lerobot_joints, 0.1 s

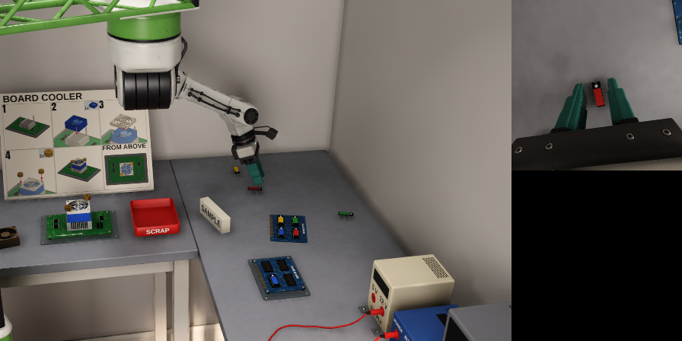R joints -66 76 116 74 85 43 36, 862 300 49, 28 -21 -93, -66 -75 -3, 32. Torso joints 540. Base. Camera -331 -1225 1047, 55 71 -45, 80 -59 5
{"j1.pos": -66.3, "j2.pos": 75.8, "j3.pos": 116.2, "j4.pos": 73.9, "j5.pos": 85.3, "j6.pos": 42.9, "j7.pos": 36.4, "grip.pos": 34, "t1.pos": 539.6, "forward.pos": 0.0, "left.pos": 0.0, "turn_left.pos": 0.0}

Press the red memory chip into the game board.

{"j1.pos": -65.2, "j2.pos": 73.5, "j3.pos": 114.9, "j4.pos": 69.4, "j5.pos": 83.3, "j6.pos": 43.1, "j7.pos": 38.2, "grip.pos": 34, "t1.pos": 539.7, "forward.pos": 0.1, "left.pos": -0.2, "turn_left.pos": 0.0}
